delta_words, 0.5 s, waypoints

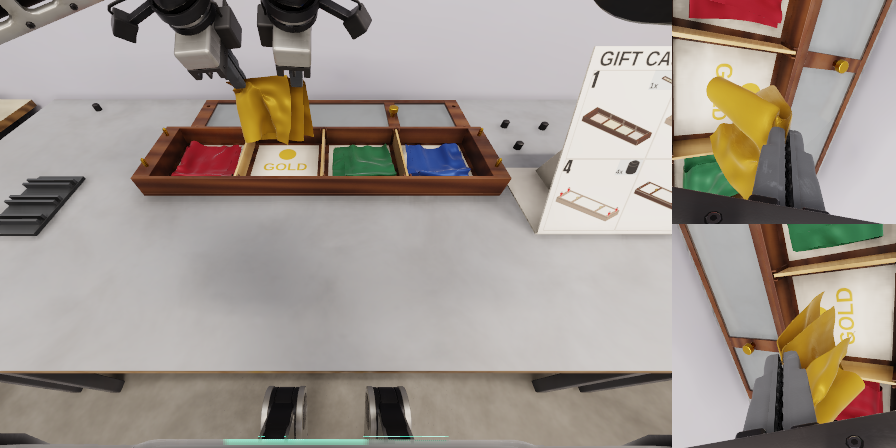R -67 199 475, -10 86 51, 1 51 -86, 2. L -168 202 475, 10 86 51, -1 -51 86, 2. Base. Head 0 52. Camera 409, 0 79 62, 100 0 0

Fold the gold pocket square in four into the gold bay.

R down 13 away 64 tipaway 9 open 1 L down 12 away 64 tipaway 9 cw 1 close 1 B500500500
